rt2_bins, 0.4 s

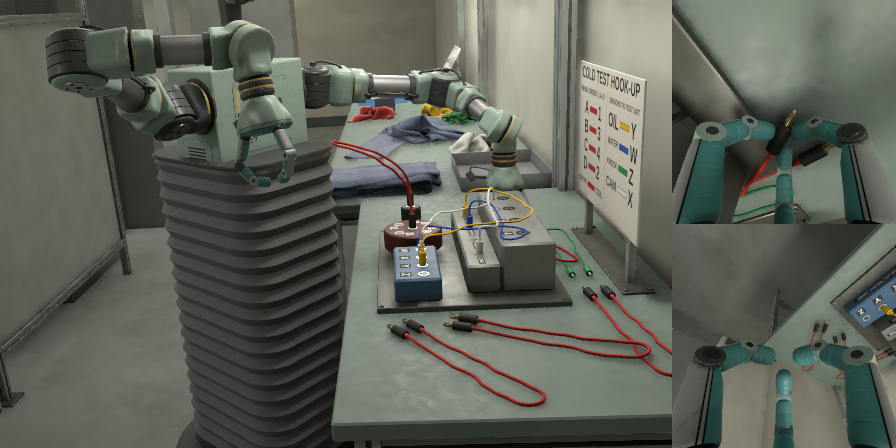R 476 -287 277, 25 -5 -97, 63 77 13, 22, tips 0 -19 133, 17 10 133, -17 9 133. L 477 434 9, 0 0 -100, -65 76 0, 19, tips 0 16 134, 16 -10 134, -15 -8 134. Base. Camera 1383 -1049 561, -68 67 -29, 72 69 -8

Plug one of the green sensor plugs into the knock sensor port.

0 128 128 128 128 128 128 214 128 128 128 128 128 128 128 128 128 127 126 129 128 128 128 252 128 128 123 123 130 121 133 130 121 128 128 128
